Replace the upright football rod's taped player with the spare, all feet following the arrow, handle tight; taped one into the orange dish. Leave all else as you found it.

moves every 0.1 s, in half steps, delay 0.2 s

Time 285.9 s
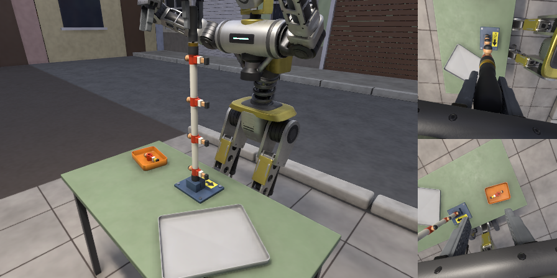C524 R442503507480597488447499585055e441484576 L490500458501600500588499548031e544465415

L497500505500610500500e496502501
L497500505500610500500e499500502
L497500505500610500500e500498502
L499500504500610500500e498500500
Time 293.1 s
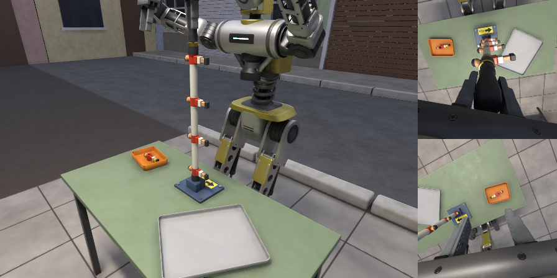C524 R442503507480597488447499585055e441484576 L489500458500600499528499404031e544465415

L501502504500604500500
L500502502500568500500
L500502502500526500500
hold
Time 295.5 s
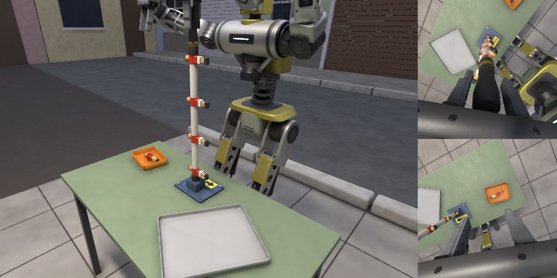C524 R442503507480597488447499585055e441484576 L489500458500600501533499594045e557445432

L500500498500392500500e500500498
L500500500500392500500e500500500
L500500502500390500500e500502498
L500500500500390500500e499502496
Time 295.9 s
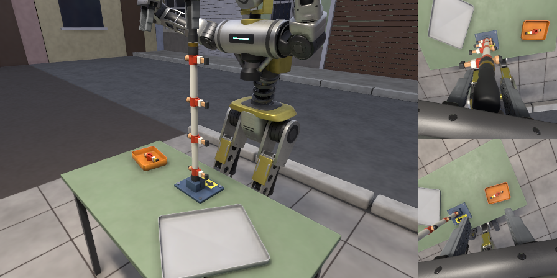C524 R442503507480597488447499585055e441484576 L489500458500600501453499588045e558443435

L500500500500392500500e500500500
L500500500500392500500e498500499
L500500500500390500500e499498502
L500500500500390500500e502496508
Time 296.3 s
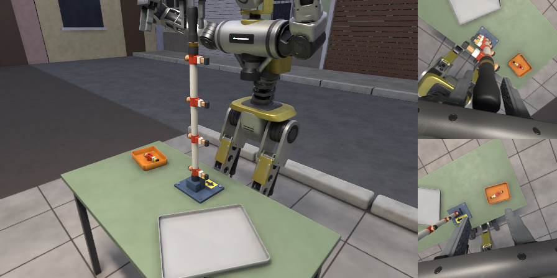C524 R442503507480597488447499585055e441484576 L489500458499600500403499525045e558444434

L500500500500406500480
L500500500500484500500
L500500500500566500500
L500500500500602500500
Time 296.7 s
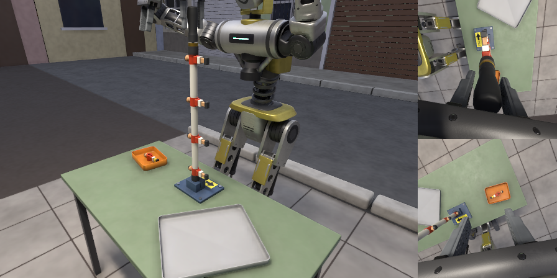C524 R442503507480597488447499585055e441484576 L489500458500600500410499457032e558443436

L498500500500610500500
L498500500500610500500
L498500500500608500500
L498500500500608498500e481526472
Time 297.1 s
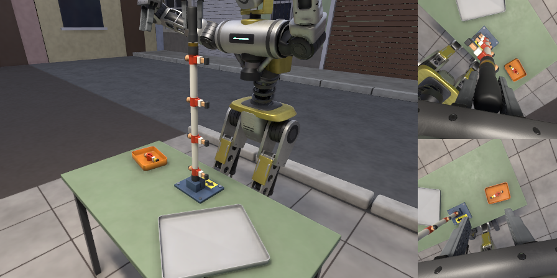C524 R442503507480597488447499585055e441484576 L490500458499600500405499531031e556447429

L496500501500610498500
L496500501500610498500
L496500501500608498500
L496500501500608500500e480528484
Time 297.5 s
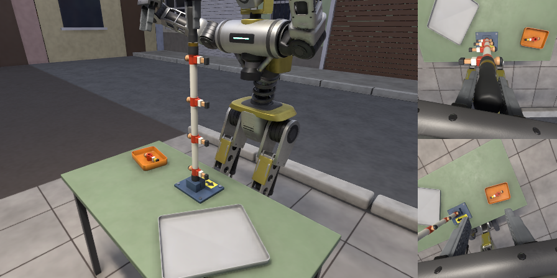C524 R442503507479597488447499585055e441484576 L490500458499600500458499591031e552453422

L496500501500610500500
L495500503500610500500
L495500503500608500500
L495500503500608500500e482520494
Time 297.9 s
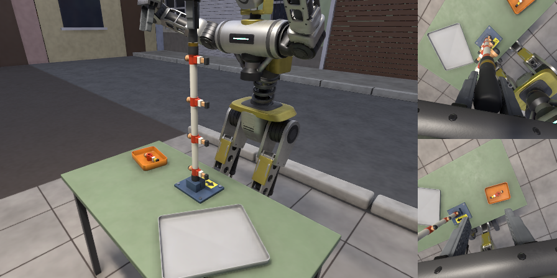C524 R442503507480597488447499585055e441484576 L490500458500600501539499592031e547460417

L495500505500610500500e492506500
L497500505500610500500e497498503
L497500505500610500500e496500501
L497500505500610500500e499498502
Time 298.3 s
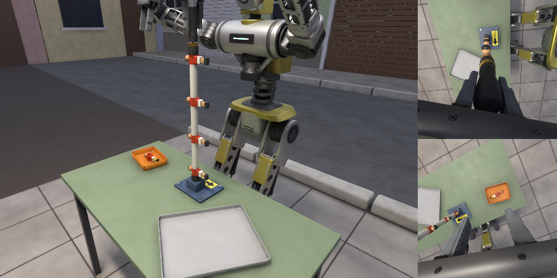C524 R442503507480597488447499585055e441484576 L490500458500600500590499544031e544465415

L497500505500608500500e501494506
L497500505500608500500e499498504
L499500504500610500500e500498502
L499500504500610500500e498500500
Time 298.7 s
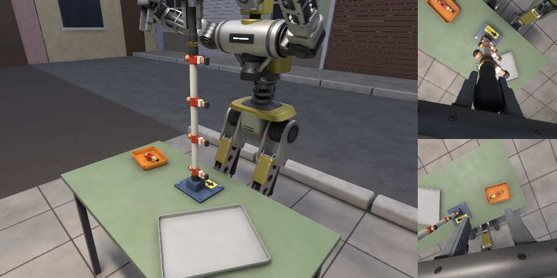C524 R442503507480597488447499585055e441484576 L489500458501600500589499454031e544464415

L499500504500610500500e500500500
L499500504500610500500
L501500504500608500500e486522493
L501500504500608500500
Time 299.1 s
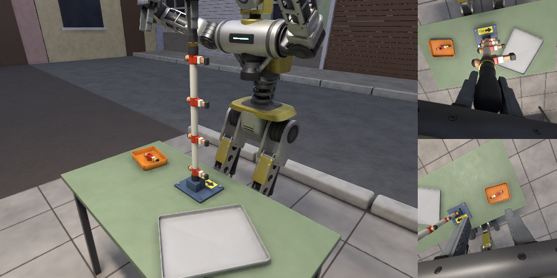C524 R442503507480597488447499585055e441484576 L489500458500600499526499403031e544465415

L501500504500602500500
L500500502500564500500e491514496
L500500502500522500500
hold
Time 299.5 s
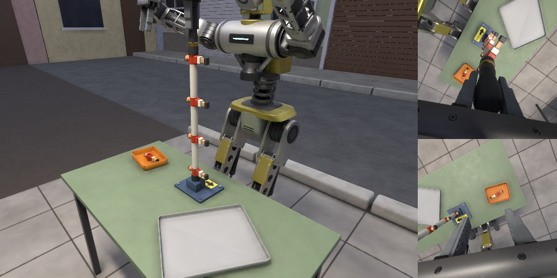C524 R442503507480597488447499585055e441484576 L489500458500600499452499412031e540470414

hold
L500500502500456500514
L500500502500412500500e516476506
L500500502500396500500e530454515
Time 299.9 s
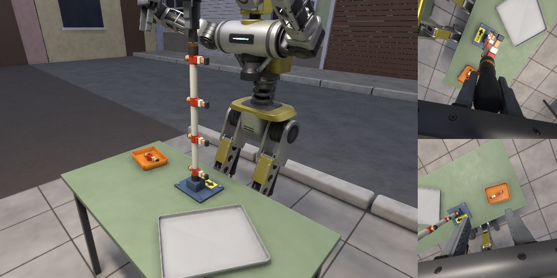C524 R442503507480597488447499585055e441484576 L489500458500600499452499412031e540471414

L500500500500394500500e533452519
L500498498500394500500
L500498498500394502500e520470514
L500500500500396502500
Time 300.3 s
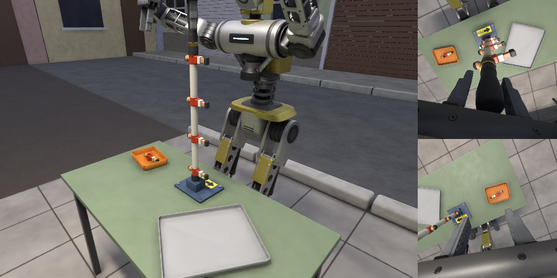C524 R442503507480597488447499585055e441484576 L489500459500600499529499404045e545462417

L502500500500396500500e519472520
L500500500500394500500
L498498500500394500500e518472524
L500498500500396500500
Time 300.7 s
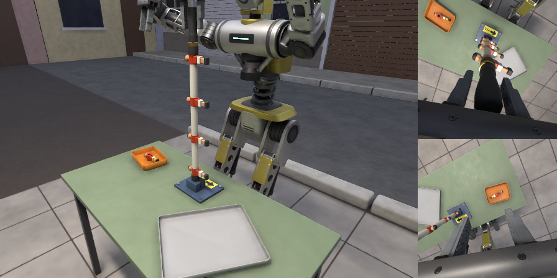C524 R442503507480597488447499585055e441484576 L489500458500600500589499454045e549456420

L500500500500396500500
L500500502500396500500
L500500502500396500500
L500500500500396502500
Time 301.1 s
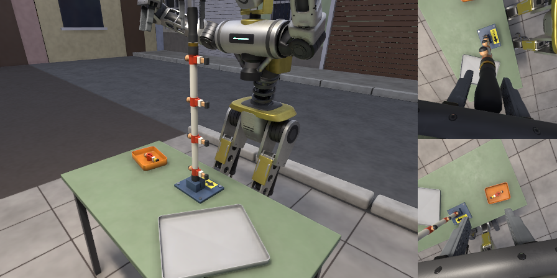C524 R442503507480597488447499585055e441484576 L489500458501600500595499531045e553451425

L500500500500394500500e519474535
L500500500500394500500
L500498500500396500500e509486520
L500500500500396500500e504496507
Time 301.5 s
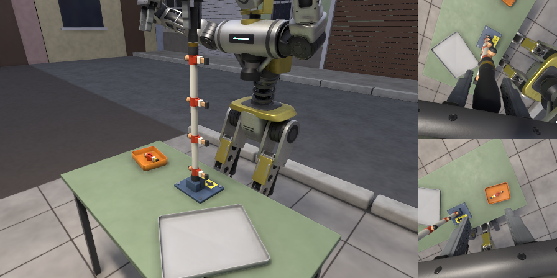C524 R442503507480597488447499585055e441484576 L489500458500600500543499590045e556446431

L500500498500396500500e500500500
L500500500500396500500e500500500
L500500500500394500500e500500500
L500500500500394500500e500502498
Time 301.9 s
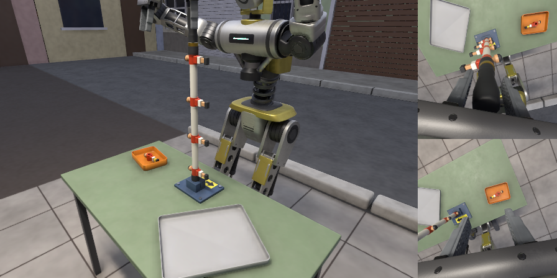C524 R442503507480597488447499585055e441484576 L489500458500600501466499594045e557444434

L500500500500410500480e497502497
L500500500500484500500
L500500502500564500500
L499500502500600500500
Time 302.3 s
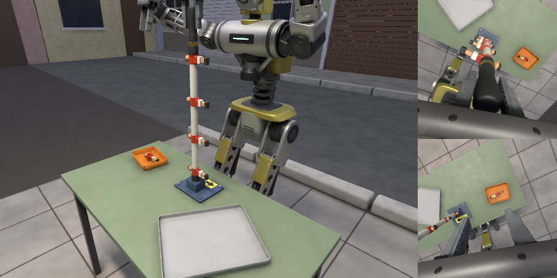C524 R442503507480597488447499585055e441484576 L490500458500600500415500553032e558444434

L499500502500608500500
L499500502500608500500
L499500502500608500500
L499500502500608500500e482526476
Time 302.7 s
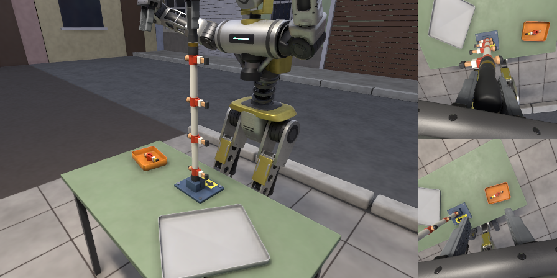C524 R442503507480597488447499585055e441484576 L490500458500600500461500592031e554449427

L499500502500608500500
L499500502500608500500
L499500502500608500500e479528482
L499500502500608500500
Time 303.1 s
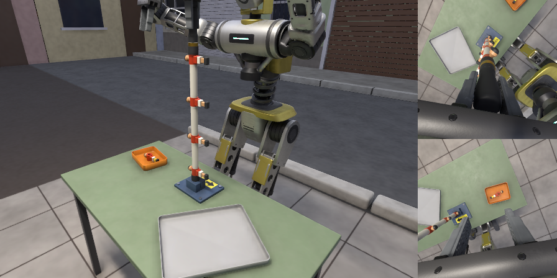C524 R442503507480597488447499585055e441484576 L490500458500600500548500588031e550455421

L499500502500608500500
L499500502500608500500e480526486
L499500502500608500500
L499500502500608500500e491512496
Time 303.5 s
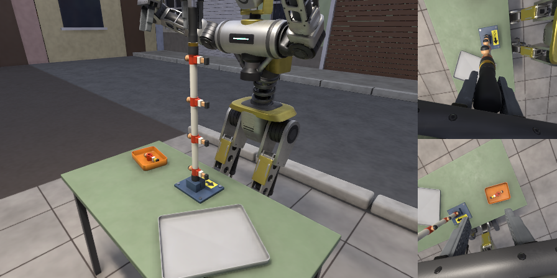C524 R442503507480597488447499585055e441484576 L490500458500600500596500527031e546462417

L499500502500608500500e496502501
L499500502500608500500e499500502
L499500502500610500500e500498502
L499500502500608500500e498500500
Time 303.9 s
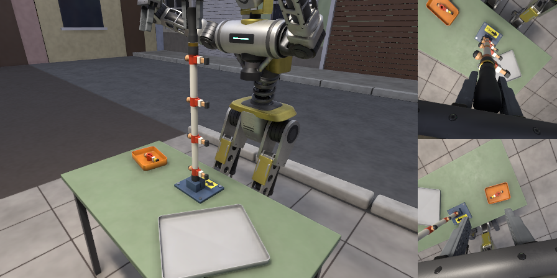C524 R442503507480597488447499585055e441484576 L490500458500600500586500450031e544465415

L499500502500608500500e499498502
L499500502500608500500e496504499
L499500502500608500500
L499500502500608500500
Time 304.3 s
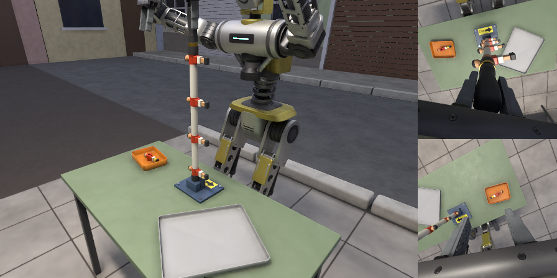C524 R442503507480597488447499585055e441484576 L490500458500600500523500403031e544465415

L499500502500602500500e483524496
L499500502500564500500
L499500502500524500500
hold
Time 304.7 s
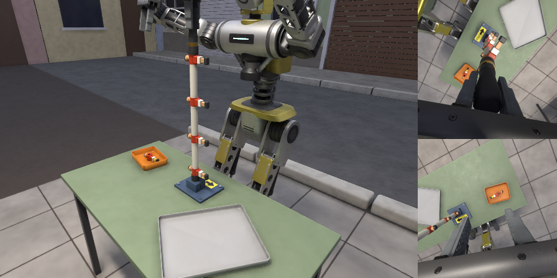C524 R442503507480597488447499585055e441484576 L490500458500600500452500412031e541469414

hold
L499500502500458500515
L499500502500412500500
L499500502500396500500e517470510
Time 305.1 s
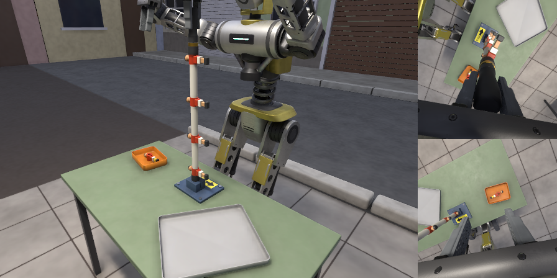C524 R442503507480597488447499585055e441484576 L490500458500600500452500412031e541470413

L500500500500394500500
L500500500500394500500
L500500500500394500500e520470516
L500498500500394500500
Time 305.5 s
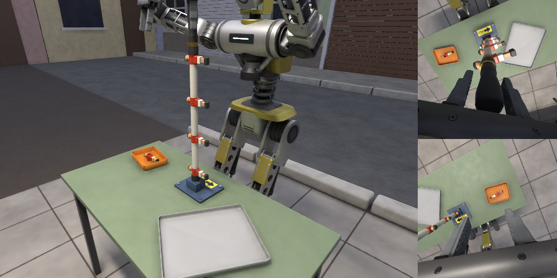C524 R442503507480597488447499585055e441484576 L489500458500600500528500404046e544465415

L500498500500394500500
L500500500500394500500e521470518
L500500500500394500500
L500498500500394500500
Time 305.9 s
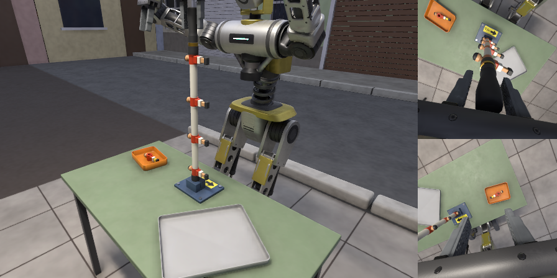C524 R442503507480597488447499585055e441484576 L489500458501600500589499454046e548459419

L500500500500394500500e521472526
L500500500500394502500
L500498500500394500500
L500500500500394500500e518472533
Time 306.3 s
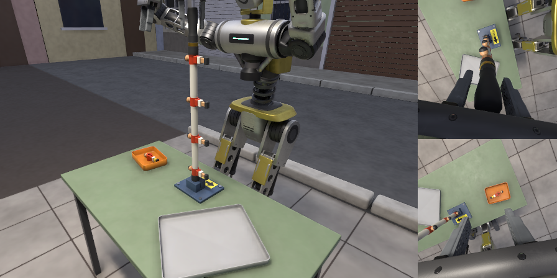C524 R442503507480597488447499585055e441484576 L489500458501600500594499533046e552452424

L500500500500396500500
L500500502500396500500e518472539
L500500500500394500500e511480530
L500498500500394500500e504494509
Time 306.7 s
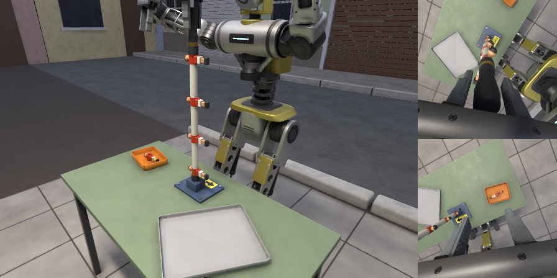C524 R442503507480597488447499585055e441484576 L489500458500600501542499591046e556446430

L500500500500394500500e502498501
L500500500500394500500e500500500
L500500500500394500500e500500500
L500500500500394500500e500500500
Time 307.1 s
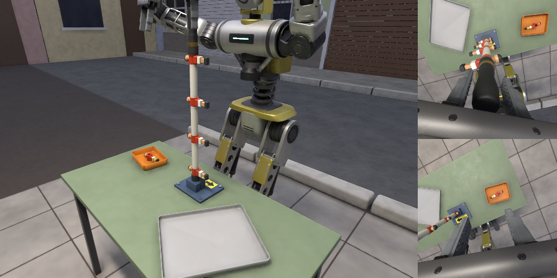C524 R442503507480597488447499585055e441484576 L489500458500600501463499593046e557444434

L500500500500394500500e501498504
L500500500500394500500e500500500
L500500500500394500500e499500502
L500500500500394498500e498500500
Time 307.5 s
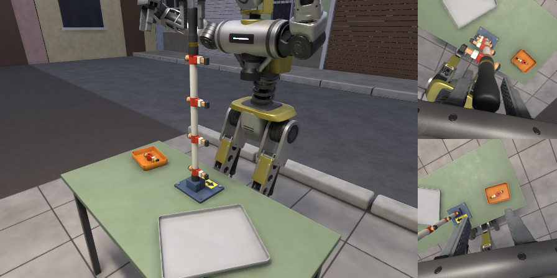C524 R442503507480597488447499585055e441484576 L489500458499600500407499538046e558443435

L500500500500402498500e498500499
L500500500500440500500
L500500500500478500500
hold
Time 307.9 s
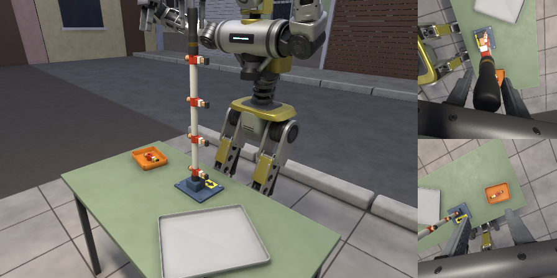C524 R442503507480597488447499585055e441484576 L489500458500600500406500466046e557443435

L500500500500500500480
hold
hold
hold
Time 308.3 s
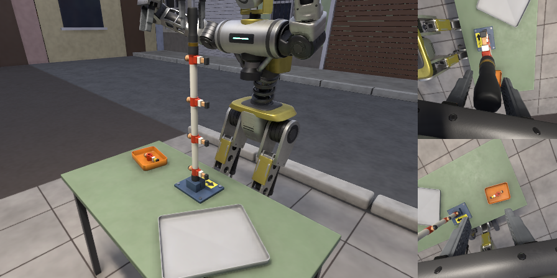C524 R442503507480597488447499585055e441484576 L489500458500600500408500462033e558443435

hold
L500500498500500500494
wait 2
L500500498500544500500
L500500500500588500500
L500500498500602500500
L498500499500602500500
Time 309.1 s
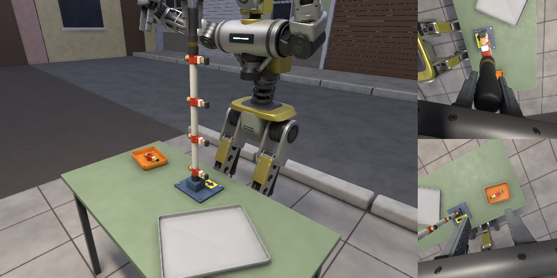C524 R442503508480597488447499585055e441484576 L489500459500600500403500474031e557444433

L498500499500604500500
L498500499502604500500
L496500499502602500500
L496500499500602500500e483526480
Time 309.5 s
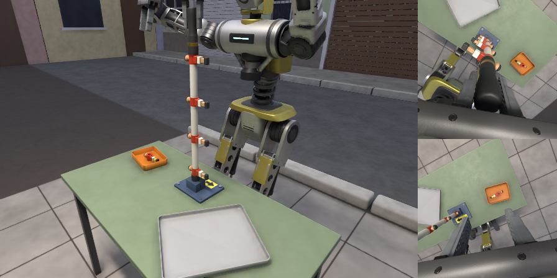C524 R442503507480597488447499585055e441484576 L490500458500600500409500541031e554450425

L494500501500604500500
L494500501500604500500
L494502501500604500500
L494502501500600500500
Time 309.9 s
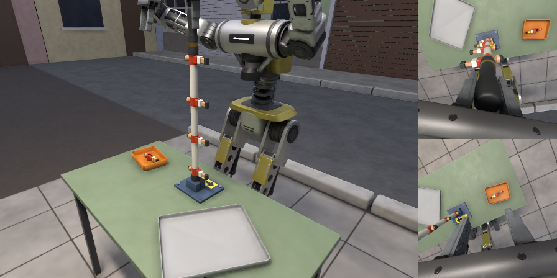C524 R442503507480597488447499585055e441484576 L490500458500600500473500596031e550456420

L495502503500580500500e485518491
L495502503500562500500
L495500503500554500500
L495500505500552500500
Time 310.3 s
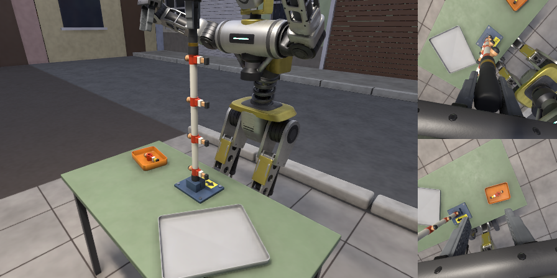C524 R442503507479597488447499585055e441484576 L490500458500600500537500593031e546462416

L495500505500550500500
L495500505500550500500e497500503
L495500505500552500500e501492506
L495500505500552500500
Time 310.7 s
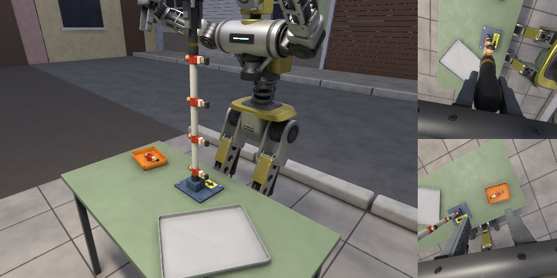C524 R442503507480597488447499585055e441484576 L490500458500600500574500567031e544465415

L496500507500552500500e494502501
L496500507500552500500e501492506
L498500507500550500500
L498500507500550500500e494504501
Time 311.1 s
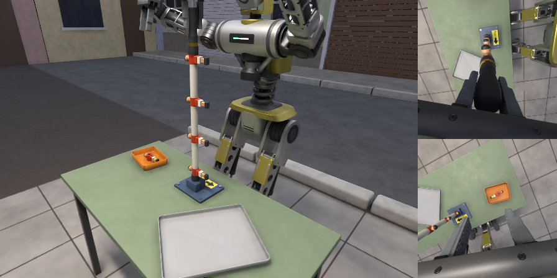C524 R442503507480597488447499585055e441484576 L490500458500600500594500534031e544465415

L498500507500552500500e499496506
L498500507500552498500e499494506
L498500507500542498500
L498500500500496500500
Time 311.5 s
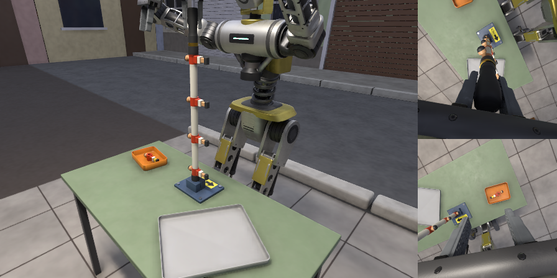C524 R442503507480597488447499585055e441484576 L490500457500600500600500498031e544464415

hold
L498500500
hold
hold
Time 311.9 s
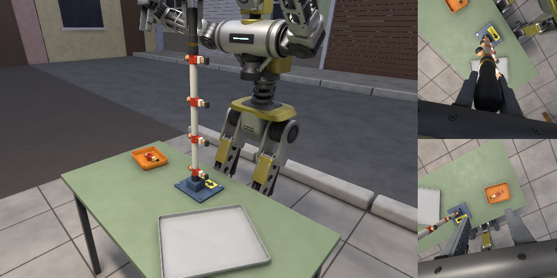C524 R442503507480597488447499585055e441484576 L490500458500600500599500489031e545464415

L498500500500524500500
L498500500500548500500e500498502
L498500500500542500500
hold
hold
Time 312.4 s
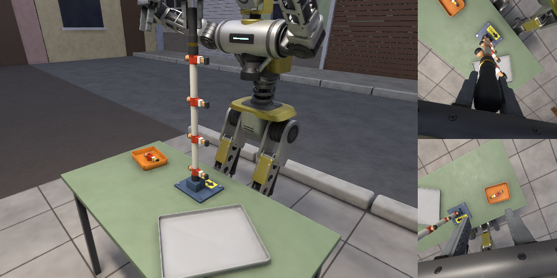C524 R442503507480597488447499585055e441484576 L490500458500600500597500474031e545464415

L500500500500500500500
hold
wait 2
L500500498500500500531
hold
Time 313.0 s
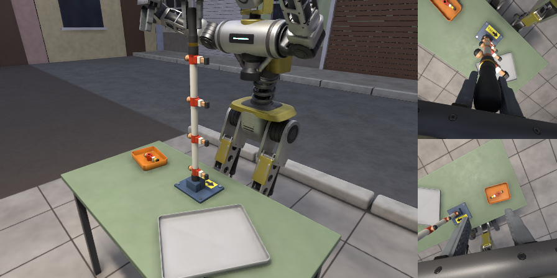C524 R442503507480597488447499585055e441484576 L489500458500600500595500468031e545464415

L500500500
hold
hold
hold
L500500498
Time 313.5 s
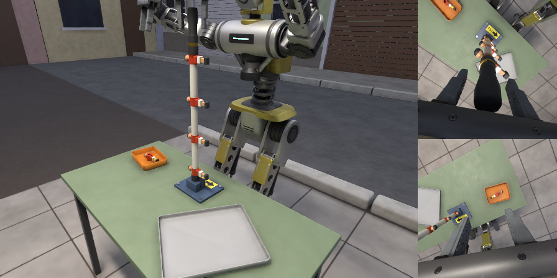C524 R442503507480597488447499585055e441484576 L489500458500600500595500468062e545464415

L494500485500504500500
L486500468500506500500
L479500448e508502492
L479500433e517496492
L501500428e530502480
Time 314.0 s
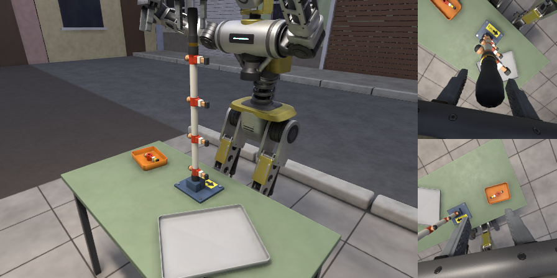C524 R442503507480597488447499585055e441484576 L488500454500600500594500466062e545465414

L530500429e545510466
L555500431e565506462
L568500434e581500468
L573500437e584504471
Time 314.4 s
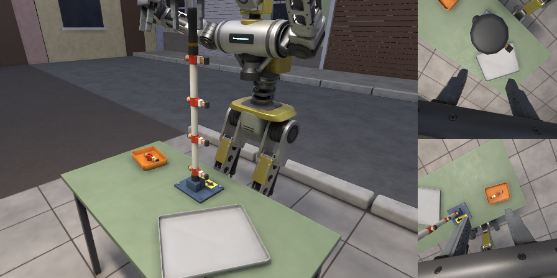C524 R441503507480597488447499585055e441484576 L488500439500600500594500466062e551466410

L574498439e577516471
L572500439e577516477
L568500440e577508487
L556498451e560508494
